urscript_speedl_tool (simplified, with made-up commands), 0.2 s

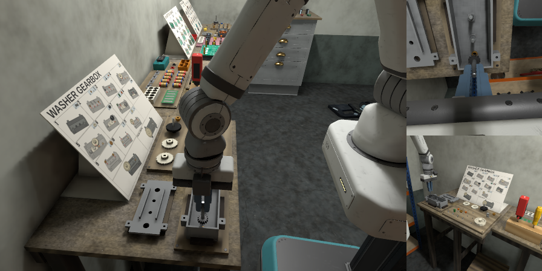R 4 423 353, 0 100 1, 100 0 -9, 6. Base. Camera 517, 1 57 82, 100 -1 0

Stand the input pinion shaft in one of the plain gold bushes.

speedl(in_tool([-0.004, 0.000, 0.044, 0.00, 0.00, 0.00]), a=5)
rq_move(254)
set_base([0.000, 0.000, 0.00])
